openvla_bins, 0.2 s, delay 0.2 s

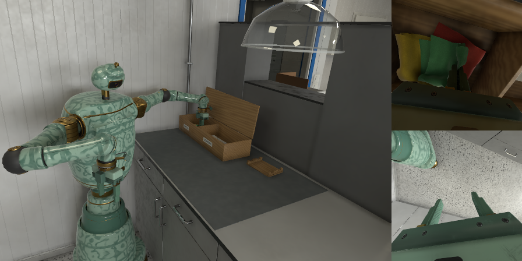R -329 246 1040, -5 94 35, 87 22 -45, 68. L 42 -25 2056, -5 94 35, 49 33 -81, 3. Base. Camera 1644, 5 -94 -34

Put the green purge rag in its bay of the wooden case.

128 128 128 128 128 128 158 130 131 126 128 128 128 9 128 128 128
